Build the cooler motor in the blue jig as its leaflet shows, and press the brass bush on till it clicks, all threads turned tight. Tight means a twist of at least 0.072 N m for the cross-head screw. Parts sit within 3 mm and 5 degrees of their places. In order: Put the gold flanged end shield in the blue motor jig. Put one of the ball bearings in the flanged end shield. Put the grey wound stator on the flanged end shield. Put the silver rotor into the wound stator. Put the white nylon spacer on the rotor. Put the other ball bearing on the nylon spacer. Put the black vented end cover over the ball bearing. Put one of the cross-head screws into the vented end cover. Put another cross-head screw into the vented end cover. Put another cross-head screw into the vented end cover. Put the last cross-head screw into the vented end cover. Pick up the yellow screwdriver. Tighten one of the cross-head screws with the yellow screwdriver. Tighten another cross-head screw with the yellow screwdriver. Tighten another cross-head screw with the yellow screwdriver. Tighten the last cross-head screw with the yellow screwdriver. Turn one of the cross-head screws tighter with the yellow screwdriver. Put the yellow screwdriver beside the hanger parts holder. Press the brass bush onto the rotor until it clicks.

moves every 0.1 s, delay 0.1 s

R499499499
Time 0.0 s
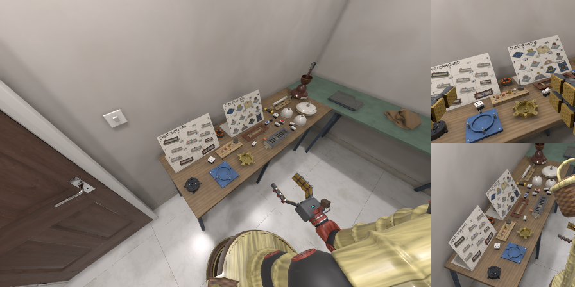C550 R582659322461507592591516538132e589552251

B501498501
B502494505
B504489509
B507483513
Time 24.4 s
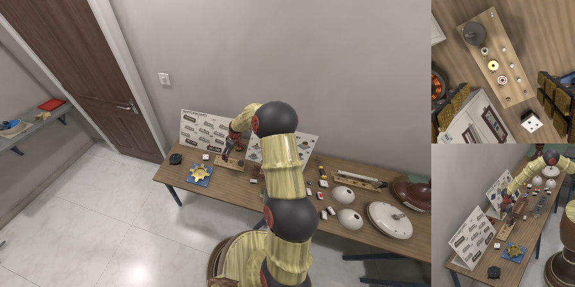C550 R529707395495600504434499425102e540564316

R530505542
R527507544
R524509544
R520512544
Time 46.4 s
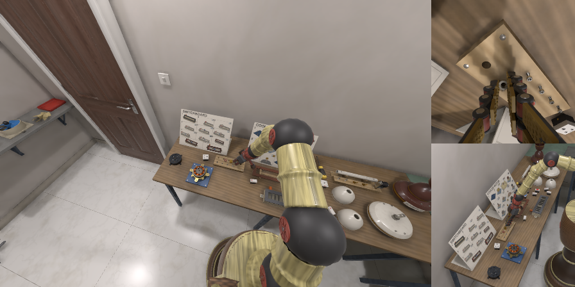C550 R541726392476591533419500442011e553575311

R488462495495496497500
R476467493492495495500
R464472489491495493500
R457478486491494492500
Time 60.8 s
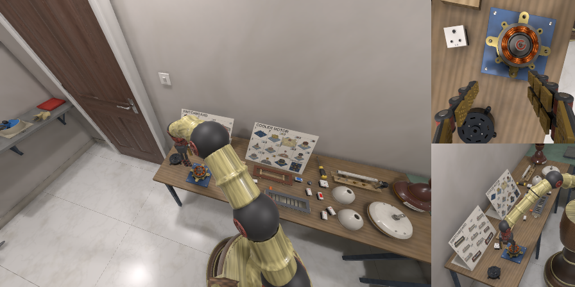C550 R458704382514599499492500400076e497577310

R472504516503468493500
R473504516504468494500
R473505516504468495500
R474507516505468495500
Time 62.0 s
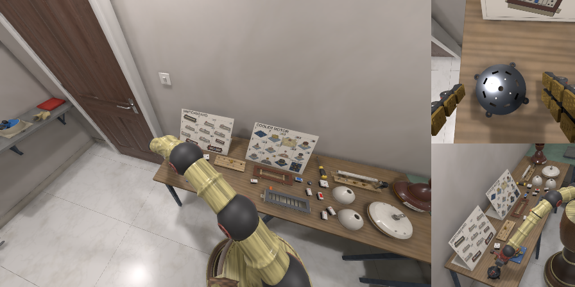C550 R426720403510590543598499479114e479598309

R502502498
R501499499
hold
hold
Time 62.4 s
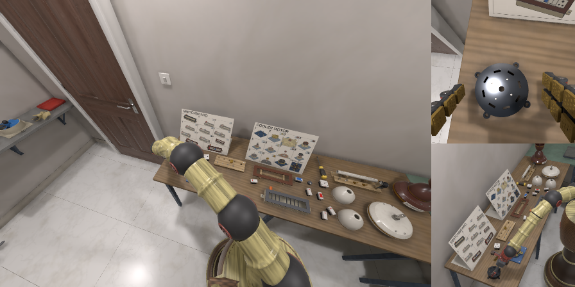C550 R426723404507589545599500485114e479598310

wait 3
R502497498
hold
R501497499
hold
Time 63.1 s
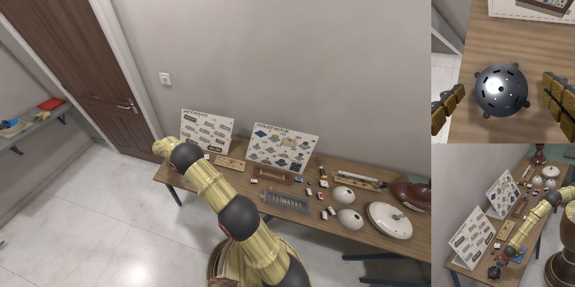C550 R426723404507589545599500485114e480598309

hold
R499509497500499500500
R498519496
R499524497501499500500
R499519499
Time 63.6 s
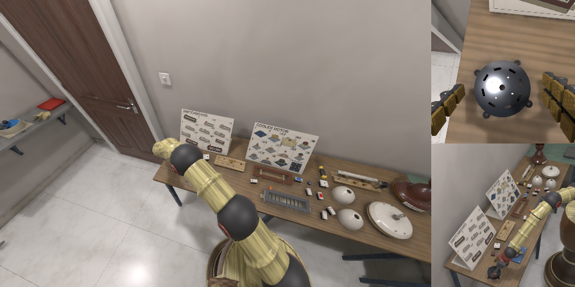C550 R425727403507589544599500485114e478601310

R501510498
hold
hold
R501497499500500500460
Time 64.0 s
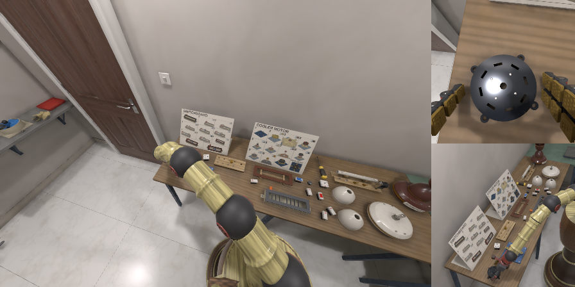C550 R425733403507589545599500486114e478605311

R501499499500500500460
R501499499500500500460
hold
hold
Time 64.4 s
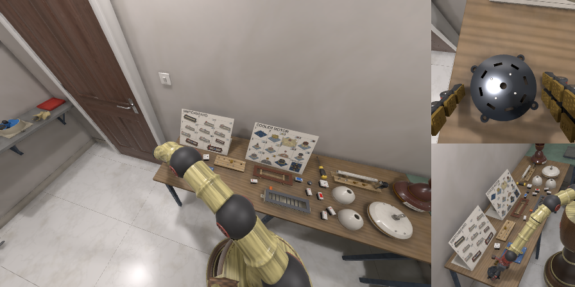C550 R425733403507589545599500486114e477605311

R501497499500500501460
R501497499500500501460
R501497499500500500460
R501498498500500500490
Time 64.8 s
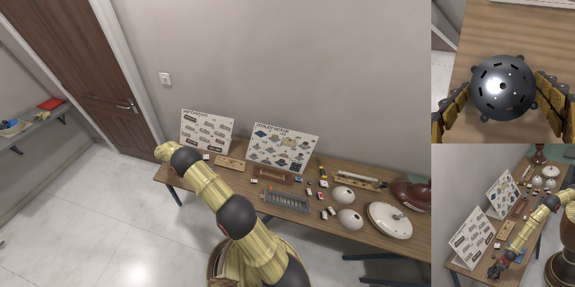C550 R425733403506589545599501486095e478605311

R501498498500500500490
R501498499500500500490
R501498499
hold
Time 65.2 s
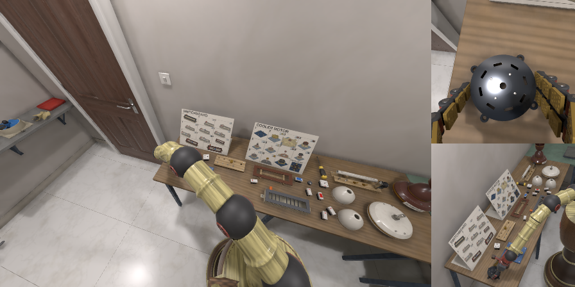C550 R425733403506589545599500486094e477605311

hold
hold
hold
R501483499
R502468499
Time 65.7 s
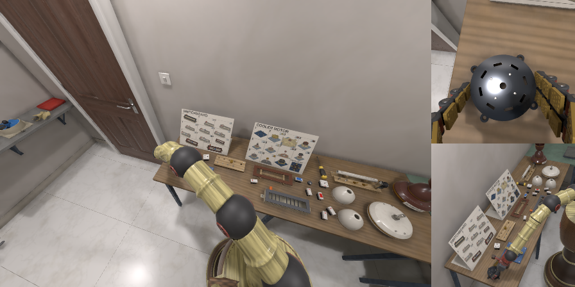C550 R424733403506589545599500486094e477605311

R502457498500501500500
R505457495500503500500
R514459490500505500500
R526463483500507499500
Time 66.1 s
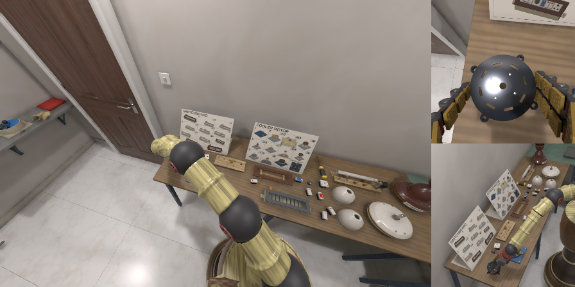C550 R426716402507589545599501483094e480594308

R537470476500508499500
R543477472500509499500
R545485471500509499500
R546490471499509499500
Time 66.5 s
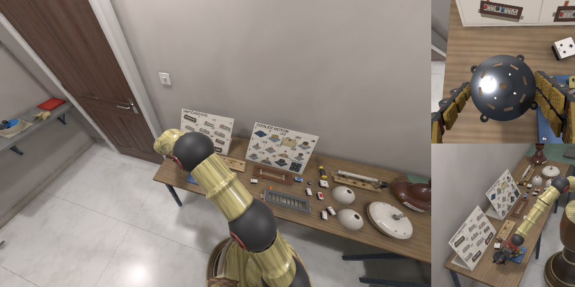C550 R442705391512589544596501472094e488577301

R547493470499509499500
R547495470500510499500
R546497470500509499500
R543499472499508499500
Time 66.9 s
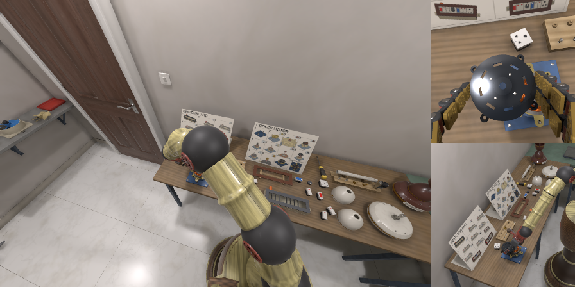C550 R461703379518589542591501459094e496566295

R533503479499507499500
R522508486500505499500
R511513493
R504517497
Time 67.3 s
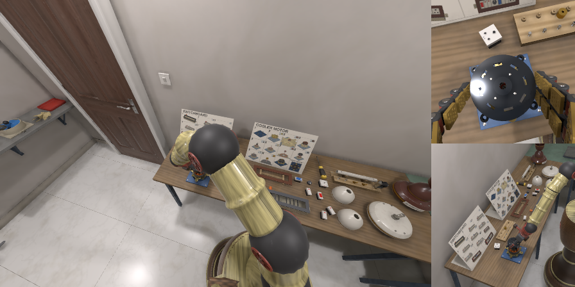C550 R472706371522589540588500452094e501562292

R501511499
R501503499
hold
R502498498
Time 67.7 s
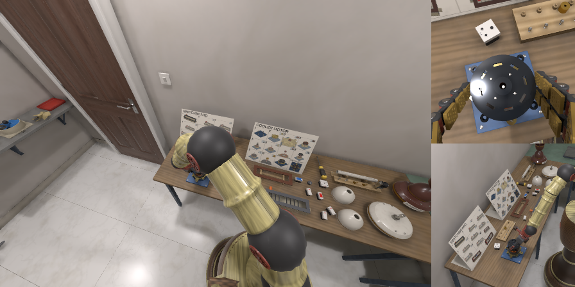C550 R473710371523589540588500452094e500565293

hold
hold
hold
hold
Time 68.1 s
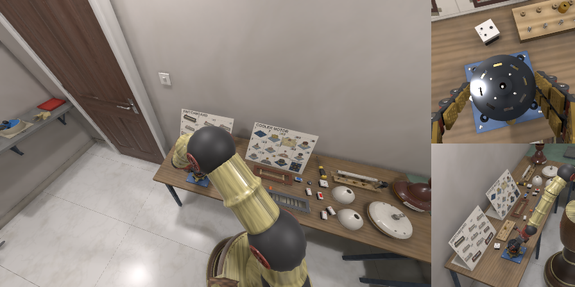C550 R473711371522589540588500452094e499565294

R501502498
R500507499500499500500
R500509499
R501508499
R501509499
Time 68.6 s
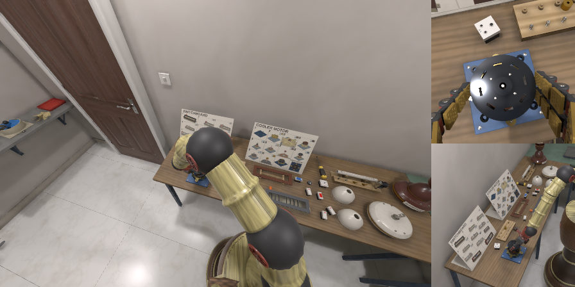C550 R473714371522589540588499453094e498567295

R501511499
R501511499
R501509498
R501503499
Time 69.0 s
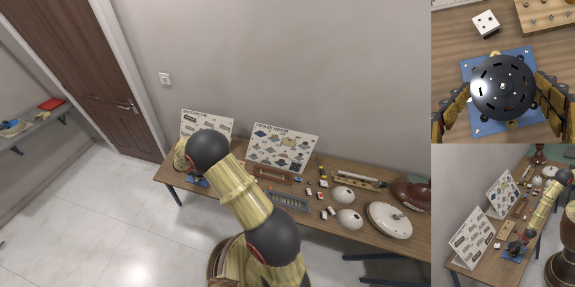C550 R473719371522589540588499452094e497571297

R501500498
R501500499500500500500
hold
R501500499500500500511
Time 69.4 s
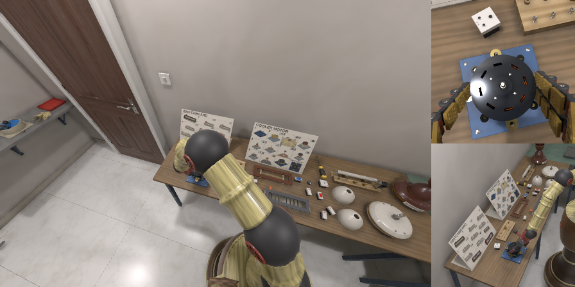C550 R473720371521589540588500453094e496571297

hold
hold
hold
hold
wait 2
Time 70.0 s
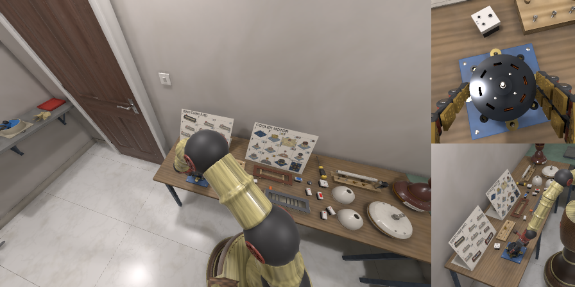C550 R473721371522589540588500453101e496572298

hold
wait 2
R501498499
hold
R501491499
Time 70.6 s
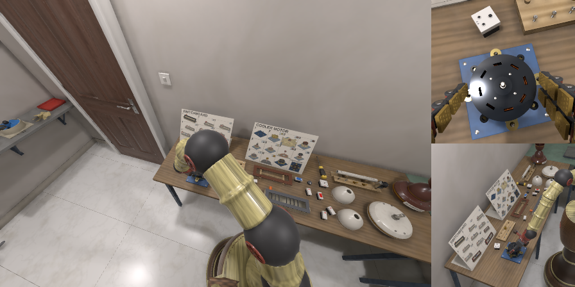C550 R473721371521589540588500453105e496571297

R501477499
R501467499
R502465498
R503472501499503500460
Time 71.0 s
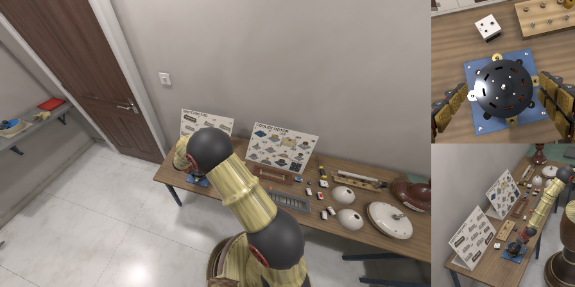C550 R473713371521589540588500453105e499566294

R507484504497508501460
R511494508496512502460
R515497511496515502500
R516496512496516503460
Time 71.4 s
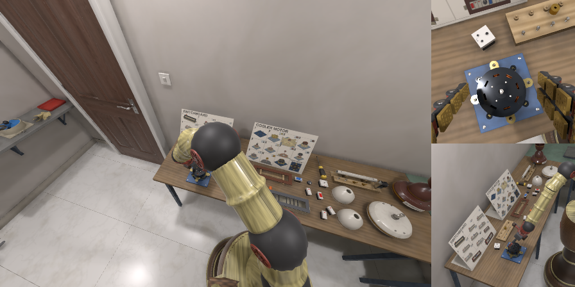C550 R475705373524591535583500444100e502562295

R517496511496517504460
R517496512496517504460
R517498511496517504460
R516499512497517505460
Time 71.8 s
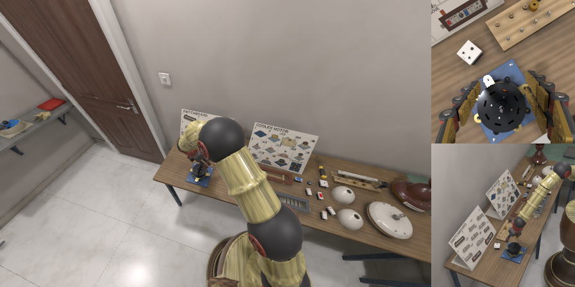C550 R482704378526594522566500425065e506564300

R517500512497517505463
R517500512497517505500
R517501511498517505500
R516502511499516505500
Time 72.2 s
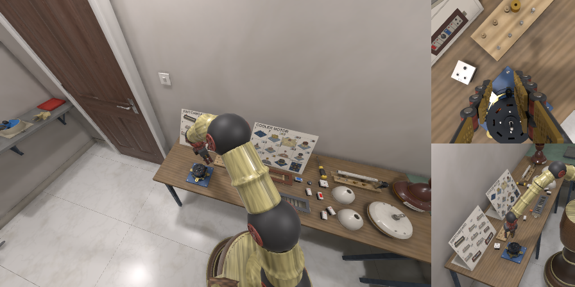C550 R489705384523597511544500410029e510567307

R516503511499516505500
R516504511499517506500
R516506510499517506500
R515508509499517506500
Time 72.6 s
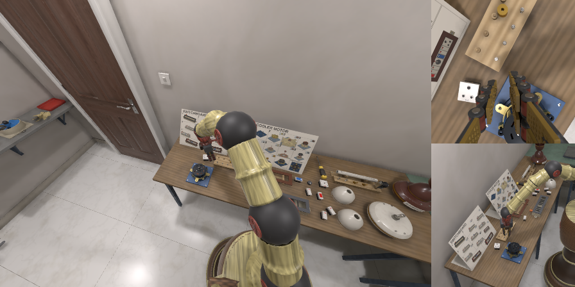C550 R496707389517598504519500402019e516569312

R514510508500517506500
R512511508501517506500
R510513506501517506500
R509515503501516505500
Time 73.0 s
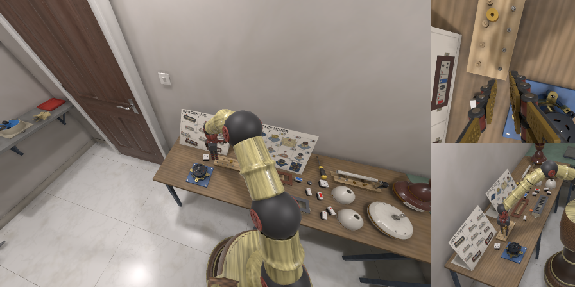C550 R502712393508600500493500400019e521573317

R506514501501515505500
R503514500501511504500
R502515500501506502500
R501513499
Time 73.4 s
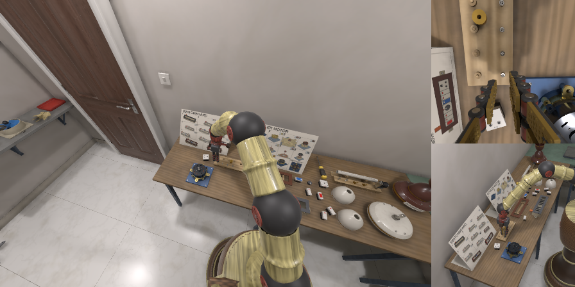C550 R504719395501600500472500404019e524577321

R501506499
R501500499
hold
hold
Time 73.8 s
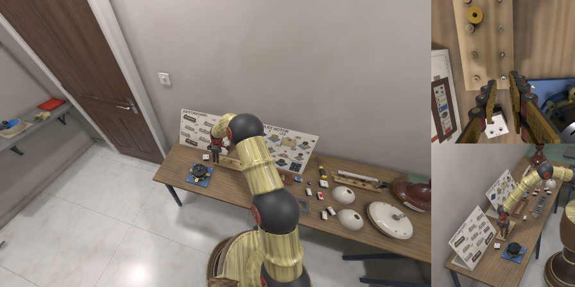C550 R504724395501600500470500405019e524579322

R501504498500500501500
R500509498
R500510499
R500507500
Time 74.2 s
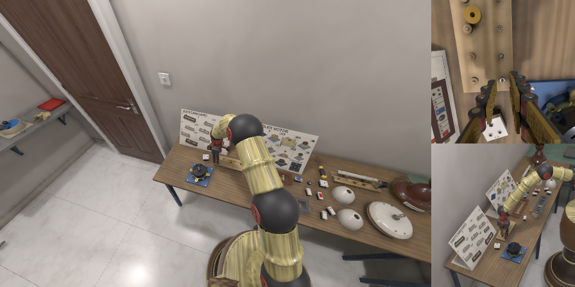C550 R504726394500600500470500405020e524581323

hold
R501499498
R501497498501500500480
hold
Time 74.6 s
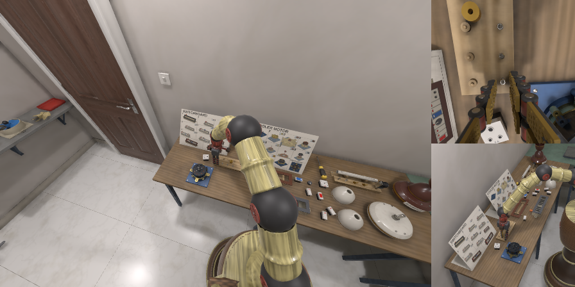C550 R504728394500600500470500405019e524582324

hold
hold
hold
hold
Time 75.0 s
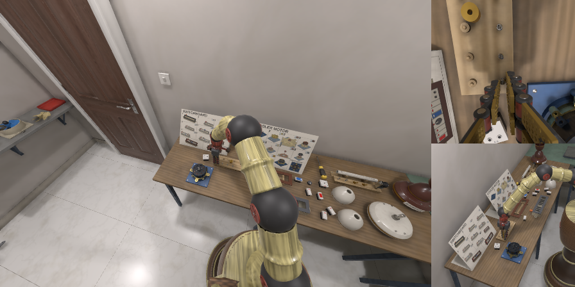C550 R504728394500600500470500405008e523582324

hold
hold
hold
hold
